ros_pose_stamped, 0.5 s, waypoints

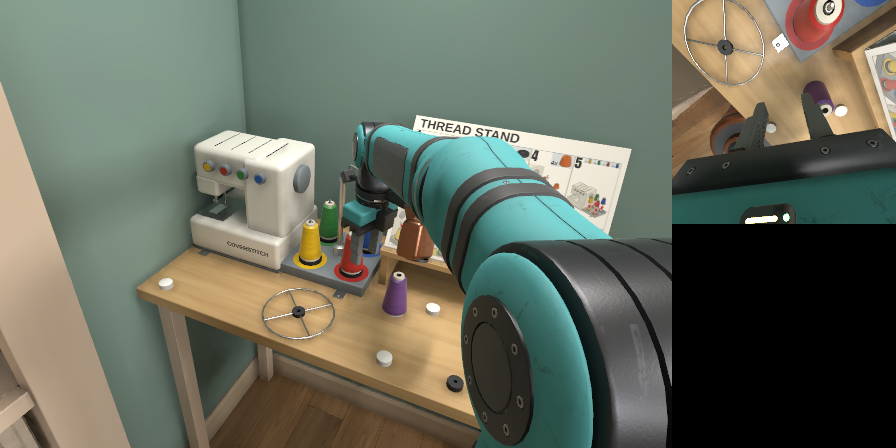R 366 -533 155, 5 -1 -100, -36 -93 -1, 43. Base. Camera 164 133 632, 32 -80 -51, -92 -39 4
pose: {position: {x: 0.3663, y: -0.5331, z: 0.1547}, orientation: {x: 0.982, y: -0.185, z: 0.025, w: 0.002}}
gripper: {position: 0.0434}
base: {forward: 0.0000, left: 0.0000, turn_left: 0.000}

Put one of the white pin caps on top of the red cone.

pose: {position: {x: 0.2765, y: -0.4242, z: 0.0350}, orientation: {x: 0.984, y: -0.177, z: -0.001, w: -0.002}}
base: {forward: 0.0002, left: 0.0001, turn_left: 0.000}
